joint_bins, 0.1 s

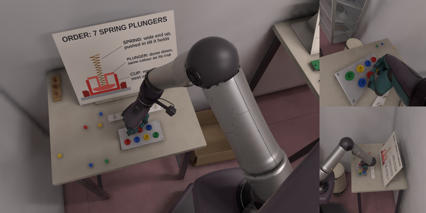R joints -35 49 -3 97 -126 -51 46, 369 334 16, 0 0 -100, -58 82 0, 1, tips 17 34 106, 19 56 108, 6 43 71, -10 40 63, -22 40 57. Torso joints 647. Base. Camera -7 271 898, 47 -3 -88, -10 -100 -2

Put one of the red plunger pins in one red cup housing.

128 128 128 128 128 128 128 17 128 125 128 127 130 128 128 128 128 128 128 128 128 128 128 128 128 128 128
